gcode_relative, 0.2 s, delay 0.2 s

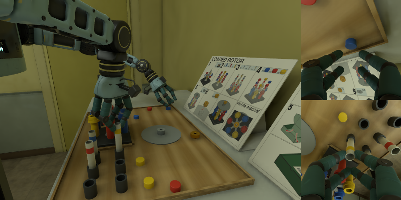R 431 -202 116, -8 11 -99, -79 -62 0, 11, tips 19 -15 130, 19 13 131, -19 6 128, -19 -6 128. L 706 136 54, 51 -38 -77, 60 80 0, 29, tips 19 22 131, 19 -23 131, -19 -22 131, -19 22 131. Base. Camera 449 -638 301, 19 94 -28, 98 -21 -3

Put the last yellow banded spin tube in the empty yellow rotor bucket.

T1 G91 G1 X-15.5 Y18.3 Z30.3 A-0.1 B0.1 C5.6 S0.0
T2 G91 G1 X0.0 Y0.0 Z0.0 A0.0 B0.0 C0.0 S28.9
